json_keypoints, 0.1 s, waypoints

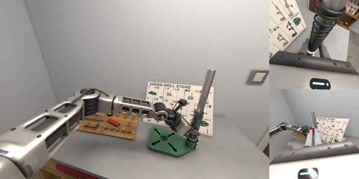R 411 -276 369, 60 80 -3, 80 -60 0, 5. L 543 -97 120, 37 -76 -53, -90 -44 0, 34. Base. Head 22 20. Camera 126 36 448, 87 36 -34, 38 -92 0
{"right": {"points": [339.4, -372.5, 373.3, 401.0, -268.9, 369.2, 420.9, -283.7, 369.3]}, "left": {"points": [498.5, -6.3, 183.9, 519.3, -109.4, 120.3, 567.6, -85.5, 120.1]}, "base": [0.0, 0.0, 0.000], "head": [0.391, 0.351]}

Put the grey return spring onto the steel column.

{"right": {"points": [339.4, -372.4, 374.8, 402.8, -270.1, 369.3, 419.2, -282.3, 369.4]}, "left": {"points": [498.6, -6.3, 184.0, 514.4, -111.9, 120.3, 572.5, -83.0, 120.0]}, "base": [0.0, 0.0, -0.001], "head": [0.386, 0.351]}
